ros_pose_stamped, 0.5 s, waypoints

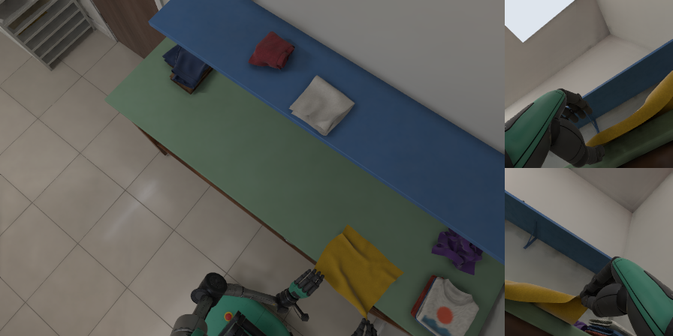R 481 -234 44, 98 15 -15, 15 2 99, 0, tips 13 42 124, 20 48 125, 4 48 125, -13 47 121, -28 49 109. L 518 -16 19, 99 -9 13, 13 -1 -99, 56, tips 15 -12 124, 21 -82 126, 4 -82 125, -13 -81 121, -27 -84 109. Base. Camera 439 242 1219, 21 17 -96, 61 -80 0
right_pose: {position: {x: 0.4810, y: -0.2338, z: 0.0436}, orientation: {x: 0.496, y: 0.572, z: 0.496, w: 0.425}}
right_gripper: {position: 0.0000}
right_thumb: {thumb_x: 0.0129, thumb_y: 0.0420, thumb_z: 0.1242}
right_index: {index_x: 0.0200, index_y: 0.0481, index_z: 0.1248}
right_middle: {middle_x: 0.0042, middle_y: 0.0477, middle_z: 0.1253}
right_ring: {ring_x: -0.0127, ring_y: 0.0465, ring_z: 0.1211}
right_little: {little_x: -0.0279, little_y: 0.0494, little_z: 0.1095}
left_pose: {position: {x: 0.5178, y: -0.0160, z: 0.0187}, orientation: {x: -0.443, y: 0.488, z: -0.555, w: 0.508}}
left_gripper: {position: 0.0555}
left_thumb: {thumb_x: 0.0151, thumb_y: -0.0117, thumb_z: 0.1242}
left_index: {index_x: 0.0211, index_y: -0.0822, index_z: 0.1255}
left_middle: {middle_x: 0.0040, middle_y: -0.0822, middle_z: 0.1252}
left_ring: {ring_x: -0.0128, ring_y: -0.0813, ring_z: 0.1212}
left_little: {little_x: -0.0275, little_y: -0.0840, little_z: 0.1092}
base: {forward: 0.0000, left: 0.0000, turn_left: 0.000}

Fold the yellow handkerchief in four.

right_thumb: {thumb_x: 0.0173, thumb_y: 0.0598, thumb_z: 0.1169}
right_index: {index_x: 0.0195, index_y: 0.0372, index_z: 0.1203}
right_middle: {middle_x: 0.0046, middle_y: 0.0433, middle_z: 0.1227}
right_ring: {ring_x: -0.0127, ring_y: 0.0465, ring_z: 0.1212}
right_little: {little_x: -0.0278, little_y: 0.0498, little_z: 0.1094}
left_pose: {position: {x: 0.5196, y: -0.0164, z: 0.0136}, orientation: {x: -0.441, y: 0.490, z: -0.557, w: 0.506}}
left_gripper: {position: 0.0392}
left_thumb: {thumb_x: 0.0151, thumb_y: -0.0193, thumb_z: 0.1242}
left_index: {index_x: 0.0211, index_y: -0.0721, index_z: 0.1255}
left_middle: {middle_x: 0.0040, middle_y: -0.0725, middle_z: 0.1252}
left_ring: {ring_x: -0.0128, ring_y: -0.0716, ring_z: 0.1213}
left_little: {little_x: -0.0275, little_y: -0.0743, little_z: 0.1093}
